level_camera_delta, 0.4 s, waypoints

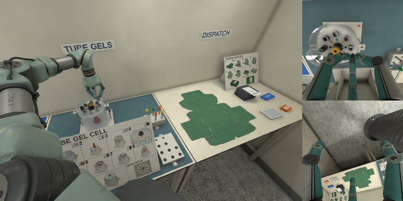R 541 204 -95, 0 100 0, -84 0 54, 142, tips 0 -82 147, 71 41 147, -71 41 147. L -323 469 590, 0 100 -1, 66 0 75, 13, tips 0 14 146, 13 -8 146, -12 -7 146. Base. Head 33 40. Camera 1549, 0 65 76, 100 0 0

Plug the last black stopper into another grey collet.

R500500500 L489507502501505500487t500492496i490504496m511506494 B500500500
